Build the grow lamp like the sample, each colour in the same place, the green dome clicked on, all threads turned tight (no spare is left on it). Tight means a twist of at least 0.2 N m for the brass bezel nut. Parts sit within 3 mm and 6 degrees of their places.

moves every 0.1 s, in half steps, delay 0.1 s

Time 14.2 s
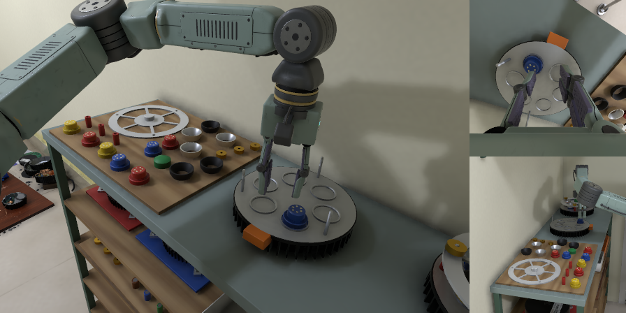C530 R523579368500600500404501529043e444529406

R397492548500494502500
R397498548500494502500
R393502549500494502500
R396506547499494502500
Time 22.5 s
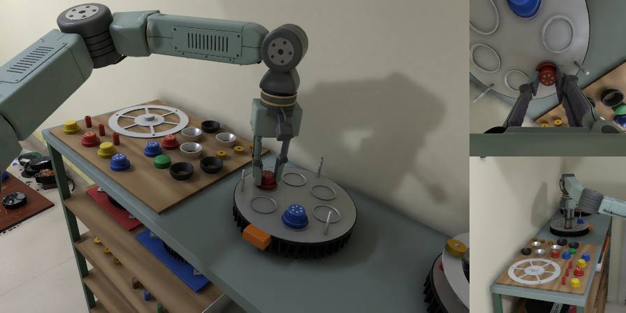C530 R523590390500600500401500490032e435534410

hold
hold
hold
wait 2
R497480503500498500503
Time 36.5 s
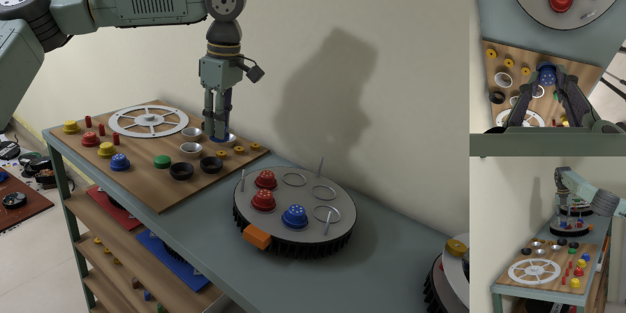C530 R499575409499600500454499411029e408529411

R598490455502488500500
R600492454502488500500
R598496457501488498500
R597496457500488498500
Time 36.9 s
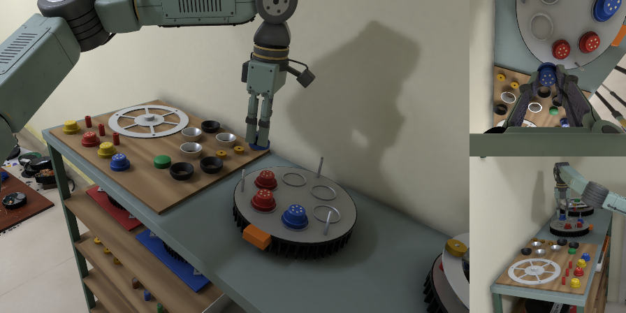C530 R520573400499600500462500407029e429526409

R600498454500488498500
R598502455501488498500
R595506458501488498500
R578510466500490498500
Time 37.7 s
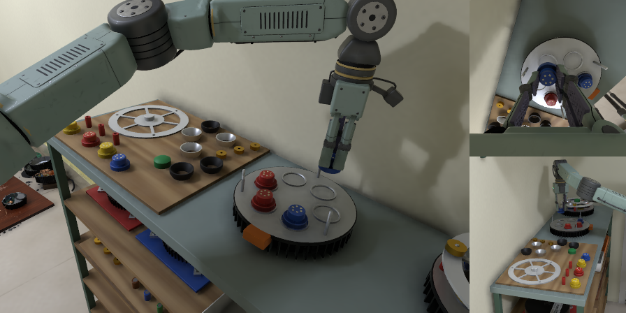C530 R552575386499600500476500403029e463528395

hold
R500520500
R500540500
R499554502500498500500
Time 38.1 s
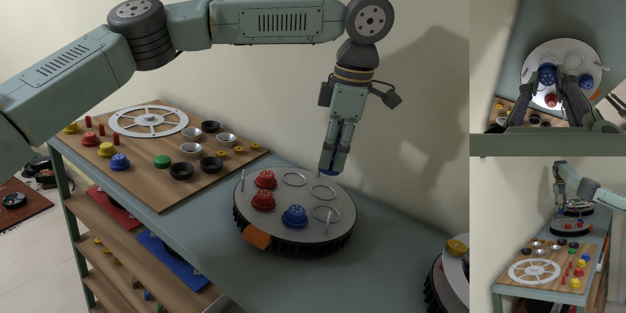C530 R552578386500600500476500403029e463529395

R499554502
R498546500
R500534500
R500520500
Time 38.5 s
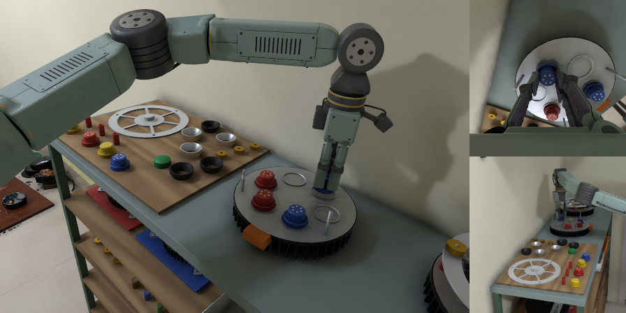C530 R551589386500600500477500403029e462534398

R500512500
R500506500
hold
hold
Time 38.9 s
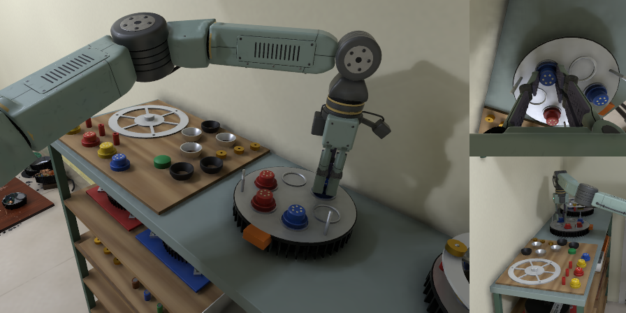C530 R551590386500600500477500403029e462535399

R500502500500500500511
hold
hold
hold
hold
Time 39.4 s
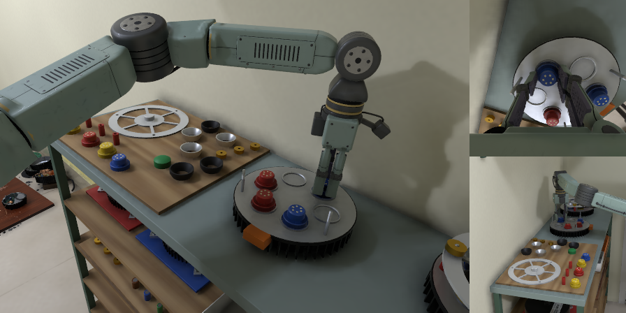C530 R551590386500600500477500403040e462535399

hold
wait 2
R496480501500500500503
R488464503
R460466512
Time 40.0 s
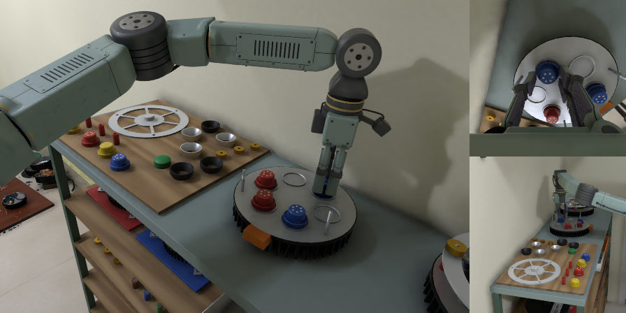C530 R551588386500600500477500403043e462534399

R430480524
R409488531
R401494533
R397496532
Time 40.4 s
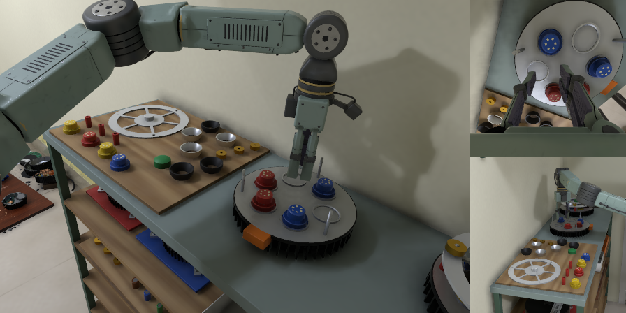C530 R536584391500600500477500403043e449530404

R399498532
R399502532
R399502532
R397502534
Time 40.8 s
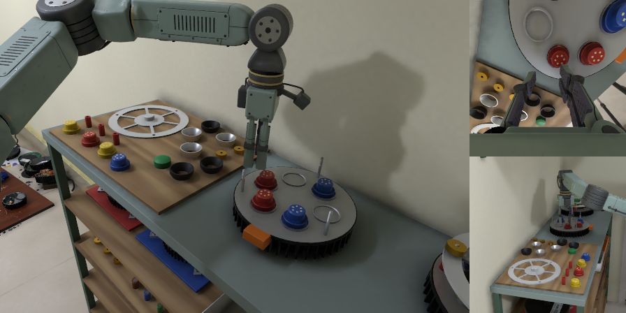C530 R514584397501600500477500403043e428528410

R395504534
R399504532
R397504532
R399504532
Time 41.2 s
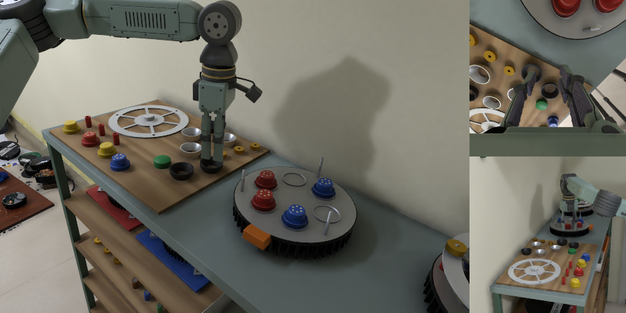C530 R493584404501600500477500403043e405529411

R397506534
R397506532
R397508532
R399508532
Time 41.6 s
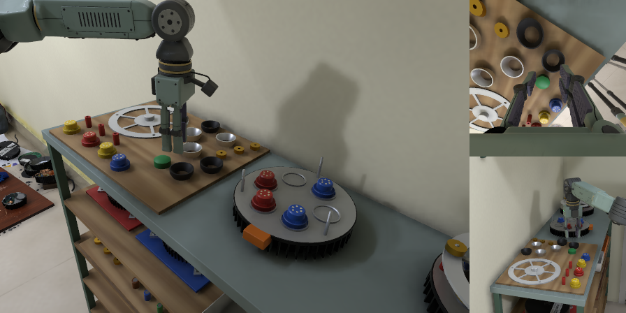C530 R471585411500600500477500403043e384532407

R399508533
R399508533
R401510533
R399512532
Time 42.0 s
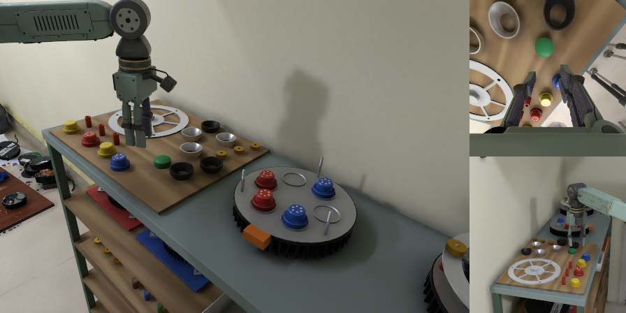C530 R450587418500600500477500403043e364537398

R404514530
R421516524
R443518518
R469512510
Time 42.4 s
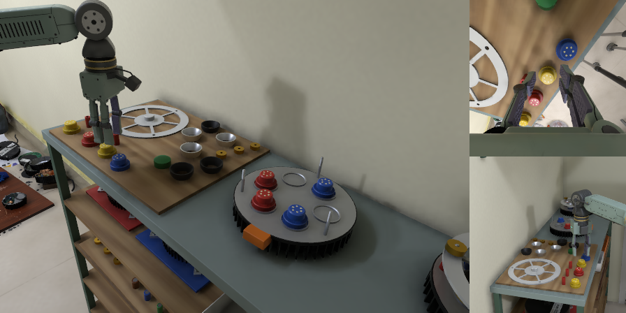C530 R431590423500600500477500403043e350542388

hold
R500500500
hold
R500502500
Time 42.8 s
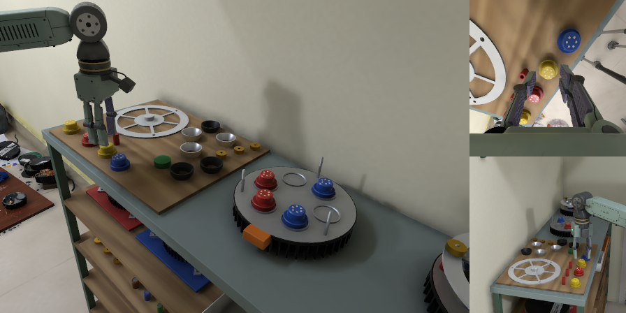C530 R429591424500600500477500403043e348543386

R500518500
R500532498
R500534500
R500526500
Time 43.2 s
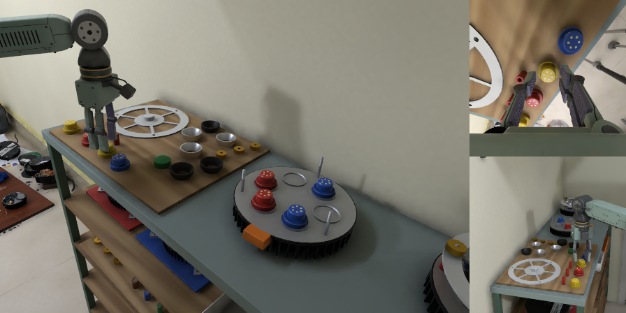C530 R429596424500600500477500403043e348545386

R500514500
hold
hold
R502500500500500500483
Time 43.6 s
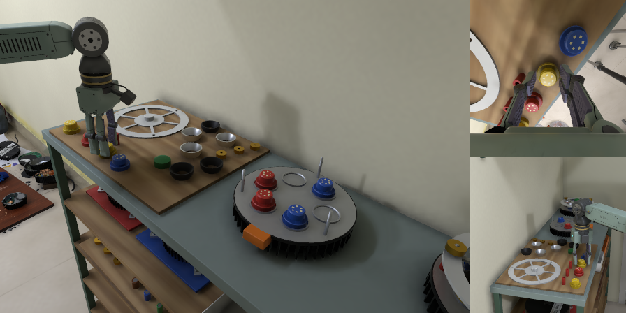C530 R429598424500600500477500403043e347547386

hold
R500500500
hold
hold
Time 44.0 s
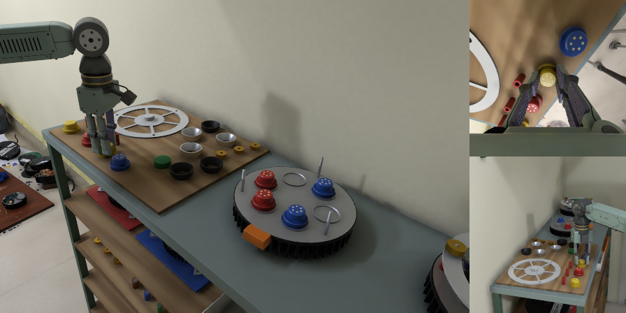C530 R429598424500600500477500403029e347547386

hold
R500500500500500500495
hold
hold
hold
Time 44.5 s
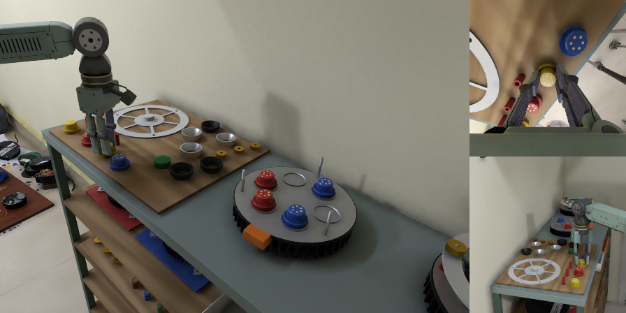C530 R429598424500600500477500403029e347547386

hold
R504470499
R514442497500498500500
R541432490500494500500
R572438482500490500500
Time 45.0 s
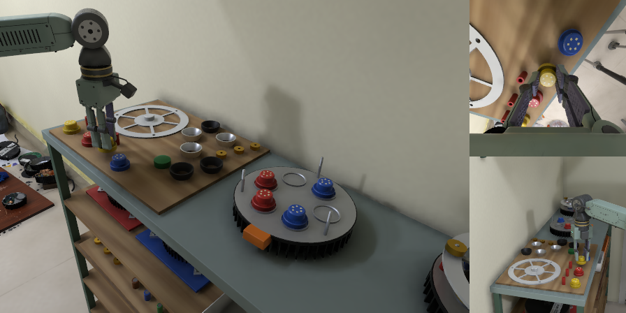C530 R431590423500600500478500402029e350541388

R593448477500490500500
R602458472500490500500
R604470472500490500500
R609476473500488498500
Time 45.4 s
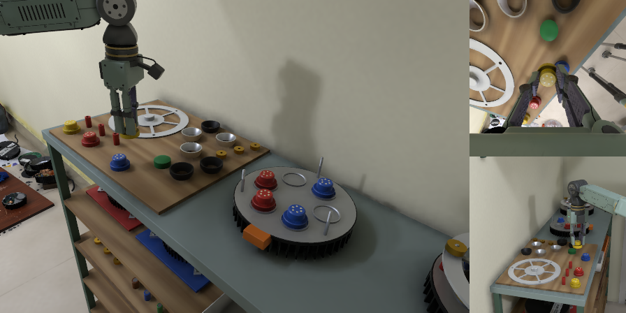C530 R448581419499600500485500401029e362533395

R609480473500488498500
R609482473501490498500
R611484472502490500500e602490536
R609486473500490500500e606508537
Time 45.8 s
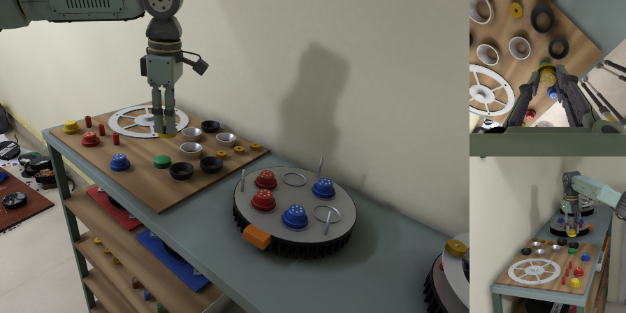C530 R471576413500600500493500400029e382526403

R613490472500490498500e610502528
R610492470500490498500e606488513
R610492470501490498500e608486504
R611492472501490498500
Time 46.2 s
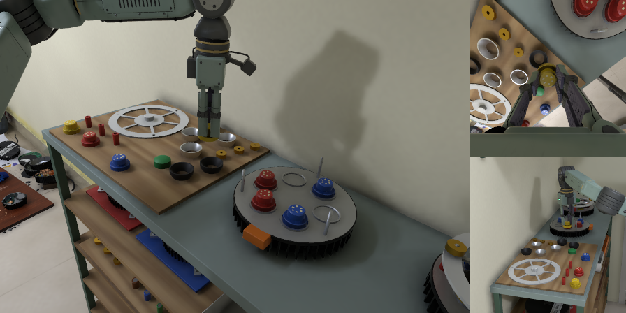C530 R494574407499600499500499400029e405525409

R611496472501490498500
R611498472502490500500
R611502472502490500500
R609504475501488498500
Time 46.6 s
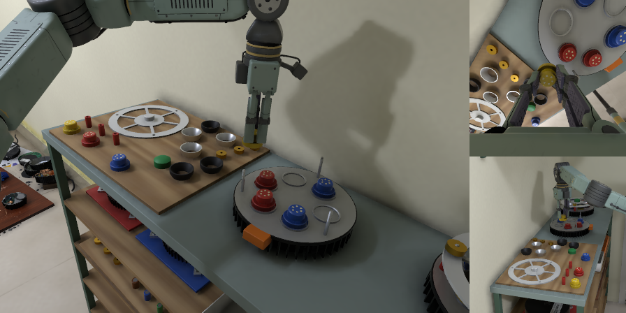C530 R518573401499600500508500400029e429524408

R590510480501488498500
R565514486500490498500
R535510493
R512504499
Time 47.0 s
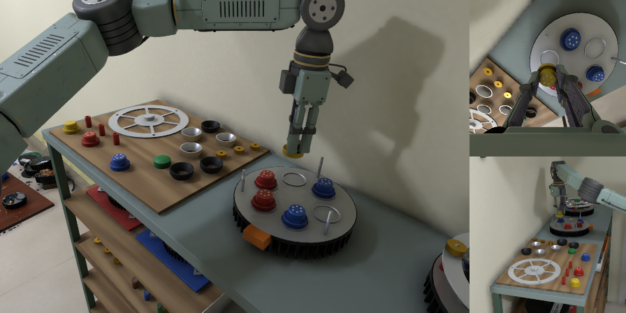C530 R538575396499600499517500401029e449526402

hold
hold
hold
R499520502
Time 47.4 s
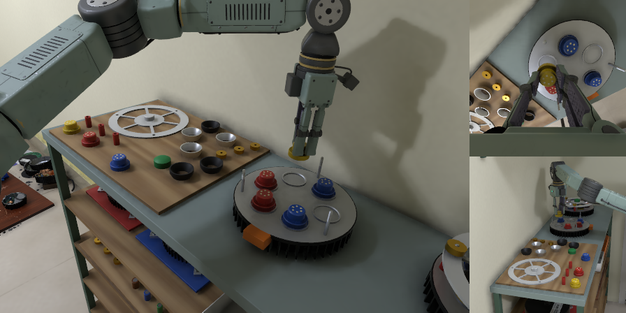C530 R538575396500600500517500401029e449526402

R499538502
R500552502
R500554500
R500548500
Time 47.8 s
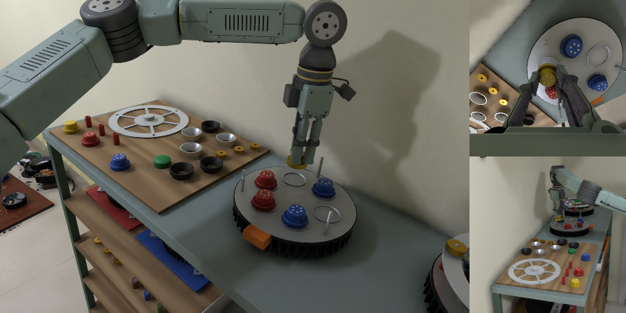C530 R538582396500600500516500401029e449529404

R500534500
R500520500
R500512500
hold
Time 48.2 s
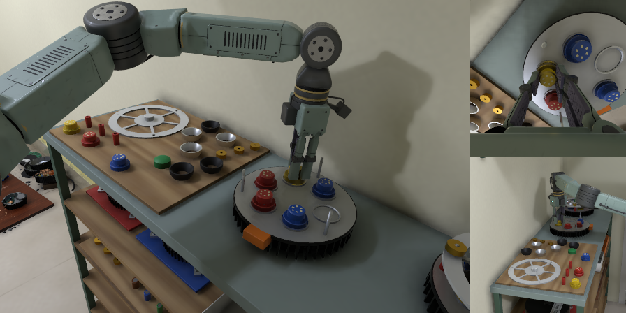C530 R538590396500600500517500401029e449532405

R500502500
hold
hold
R500502500500500500511
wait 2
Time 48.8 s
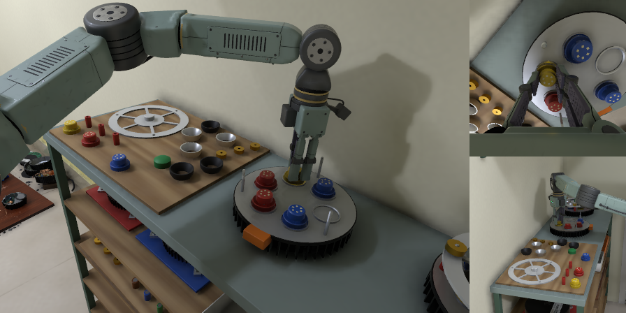C530 R538590396500600500517500401032e449532405

hold
hold
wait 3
R496480501502500500503
R486464503
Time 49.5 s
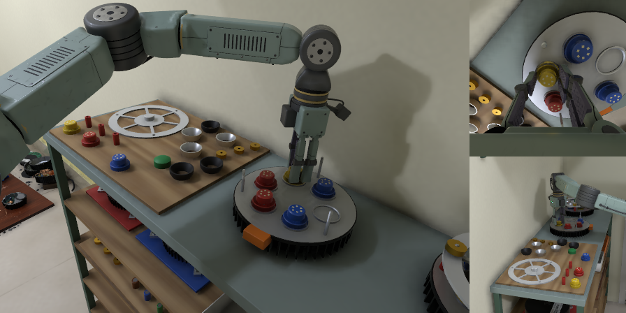C530 R538590396500600500517500401040e449532405

R458466513500500500500
R428480524
R407490532e411506531
R399494533e403522532
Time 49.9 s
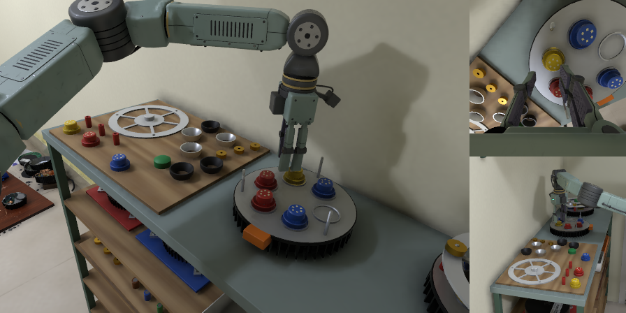C530 R528584400500600500517500401043e435529409

R395498534e397518526
R395500534
R395500534
R395502534
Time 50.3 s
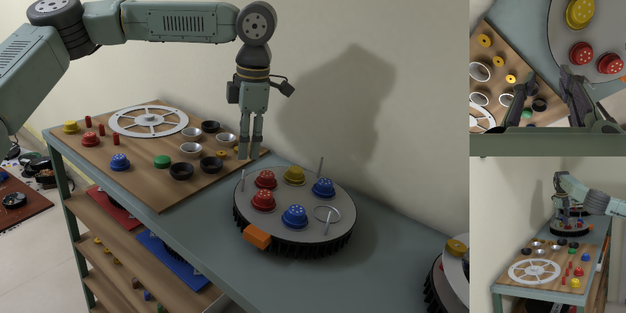C530 R509584406500600500517500401043e419531412

R395502534
R397502534
R397504534
R397506534
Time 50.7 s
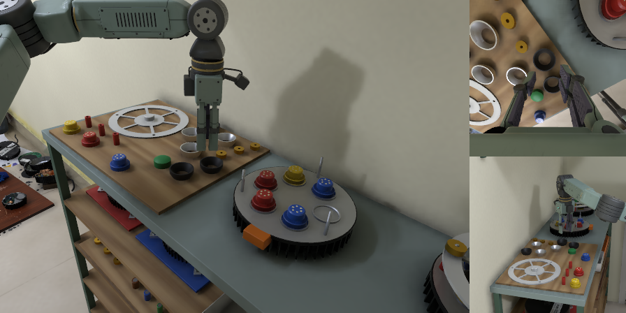C530 R487584413500600500517500401043e397533411

R397506534e408506469
R399504533e410502463
R397504534
R399506533
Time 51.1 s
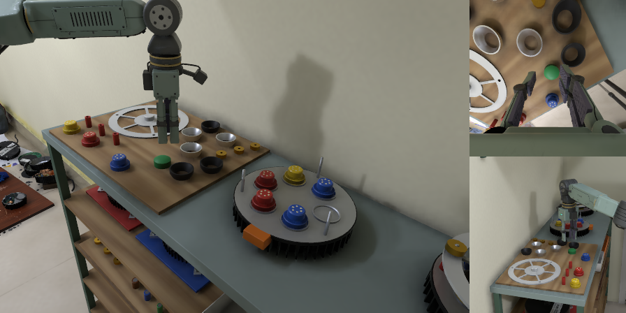C530 R465585420500600500516500401043e376534404

R397508534
R399508533
R399508533
R399510533
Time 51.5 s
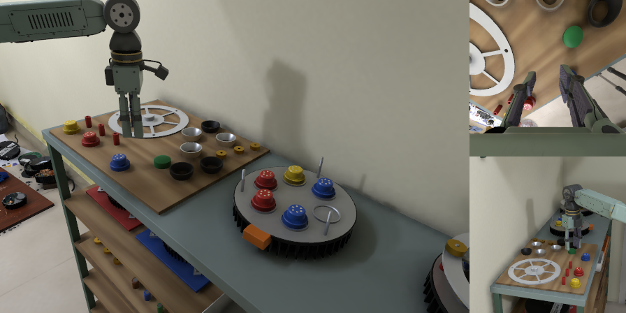C530 R443586427500600500516500401043e359539395

R397512534
R401514533
R418516527
R441518519
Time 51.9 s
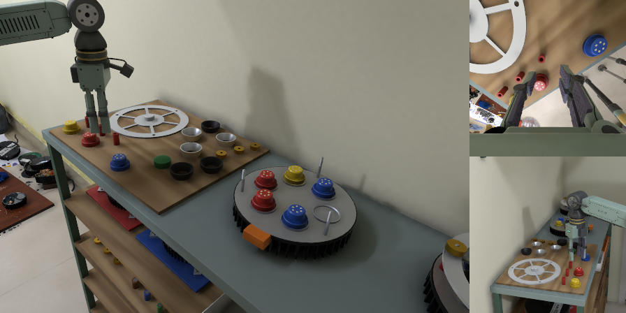C530 R422589434500600500516500401043e347543385

R469512510
hold
hold
hold
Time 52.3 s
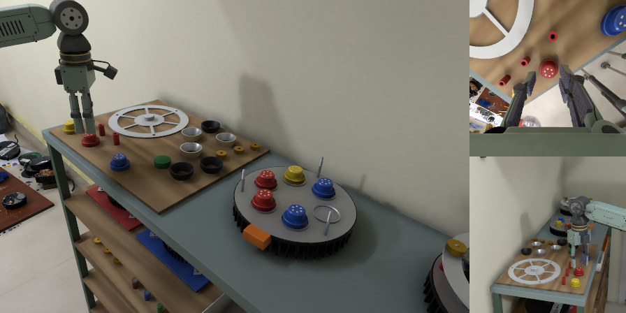C530 R413591437500600500516500401043e344545381

R501518498
R501536498
R500536498
R500526500
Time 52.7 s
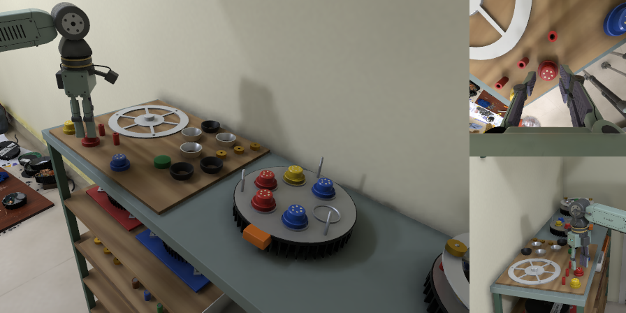C530 R414596436500600500517500401043e343548381

R500514500
hold
hold
R500500500500500500483
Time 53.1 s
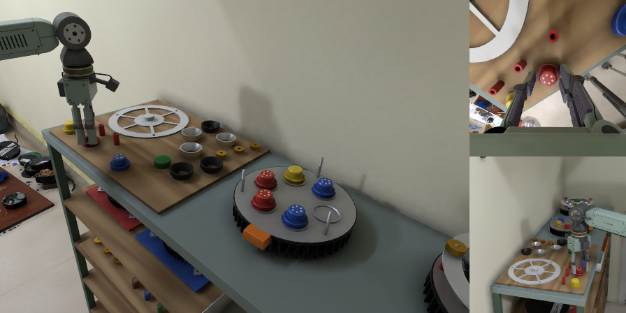C530 R414598436500600500517500401043e343549381

hold
hold
hold
hold
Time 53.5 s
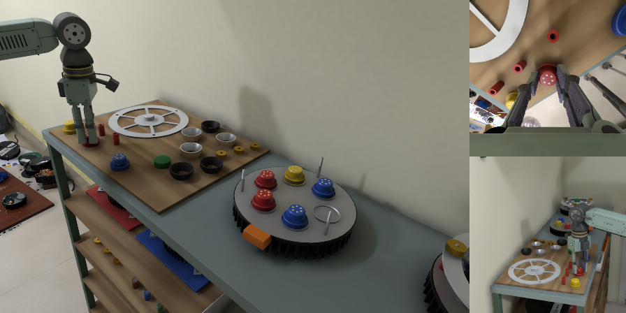C530 R414598436500600500517500401030e343549381

hold
R500500500500500500495
hold
hold
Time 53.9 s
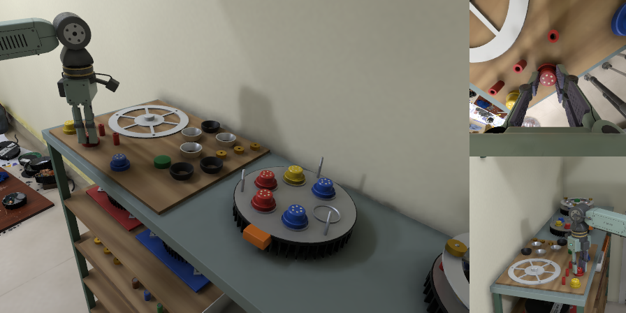C530 R414598436500600500517500401029e343549381

hold
hold
R500472500
R504444499
R520432489e513454503
